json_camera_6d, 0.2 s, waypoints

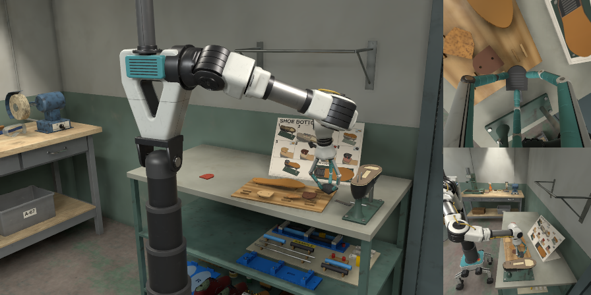R 446 160 1722, 19 87 45, 98 -19 -4, 45, tips 0 -28 198, 26 15 199, -25 14 199. Base. Camera 1501, -3 -96 -27
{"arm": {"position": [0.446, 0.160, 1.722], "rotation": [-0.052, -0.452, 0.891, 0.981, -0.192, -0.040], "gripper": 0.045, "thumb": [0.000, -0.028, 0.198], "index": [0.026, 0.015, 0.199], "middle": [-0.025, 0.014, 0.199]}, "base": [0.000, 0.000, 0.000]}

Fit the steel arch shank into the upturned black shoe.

{"arm": {"position": [0.440, 0.155, 1.756], "rotation": [-0.315, -0.290, 0.904, 0.944, -0.191, 0.268], "gripper": 0.031, "thumb": [0.000, -0.019, 0.196], "index": [0.012, 0.007, 0.195], "middle": [-0.011, 0.006, 0.195]}, "base": [0.000, 0.000, 0.000]}
